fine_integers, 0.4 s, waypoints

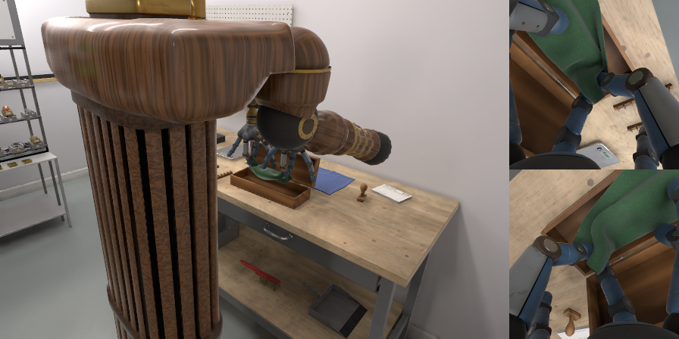R 598 173 135, 0 0 -100, 95 31 0, 0, tips 0 -15 177, 116 0 177, 0 4 179, -115 0 177. L 568 372 136, 0 0 -100, -95 -30 0, 0, tips 0 14 178, 115 0 177, 0 -5 180, -124 0 174. Base. Camera -436 -684 724, 64 66 -40, 73 -69 3
59795,17305,13497,-18480,-25388,-8,0,0,-1489,17705,11585,27,17682,-19,446,17903,-11527,-9,17695,56751,37223,13588,-25312,18550,33,0,0,1417,17794,11484,14,17683,49,-468,17995,-12373,4,17432,0,0,0

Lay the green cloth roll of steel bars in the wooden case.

60864,17862,9644,-18692,-25228,21,0,0,1109,15866,11575,26,17684,-6,-3609,14345,-11546,-9,17747,58181,37853,9797,-25222,18758,77,0,0,-1353,15794,11492,14,17676,45,3799,14257,-12892,4,17039,-2,2,-3
